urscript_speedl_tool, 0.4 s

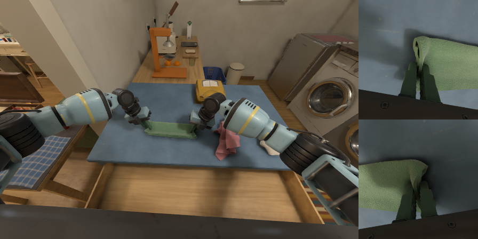R 73 515 383, -33 94 3, 94 33 -9, 8. L -164 514 407, 34 94 -2, 94 -34 -8, 7. Base. Head 3 48. Camera 1334, 0 74 67, 100 0 0

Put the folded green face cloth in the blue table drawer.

speedl(in_tool([-0.001, -0.003, -0.006, 0.01, 0.01, -0.01]), a=5) # right
rq_move(244) # right
speedl(in_tool([0.000, 0.003, -0.005, 0.00, 0.00, 0.00]), a=5) # left
rq_move(239) # left
set_base([0.000, 0.000, 0.000])
set_head([0.00, 0.00])
